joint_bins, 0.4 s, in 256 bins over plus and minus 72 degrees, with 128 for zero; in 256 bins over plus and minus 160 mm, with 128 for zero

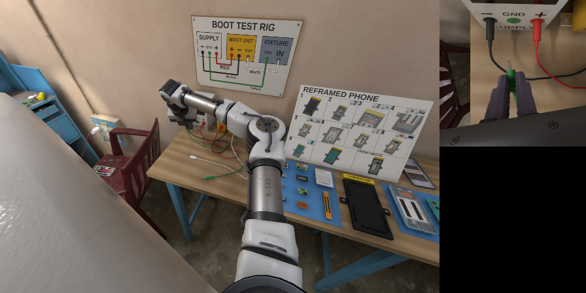R joints -20 97 -91 72 76 -84 61, 663 548 76, 36 13 -92, 52 -85 8, 10. Torso joints 607. Base. Camera 236 50 544, 59 44 -68, 60 -80 0

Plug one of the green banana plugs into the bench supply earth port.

121 124 124 115 119 133 144 0 128 128 128 128
